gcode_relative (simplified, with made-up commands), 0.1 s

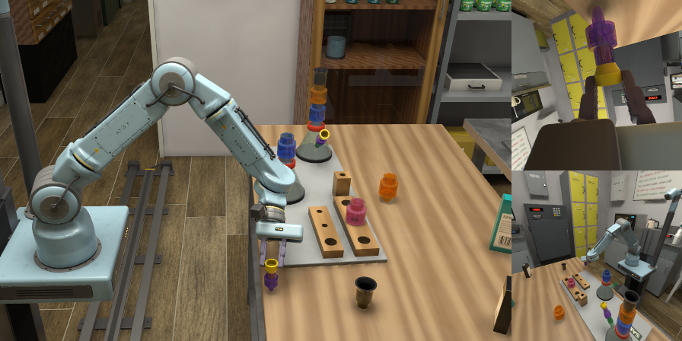R 553 -191 79, -15 -80 -59, 98 -20 2, 28. Base. Camera 467 -1154 869, 5 86 -50, 100 -5 2

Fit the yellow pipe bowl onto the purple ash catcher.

G91 G1 X0.3 Y0.4 Z3.0 A0.0 B0.0 C0.0 S0.0
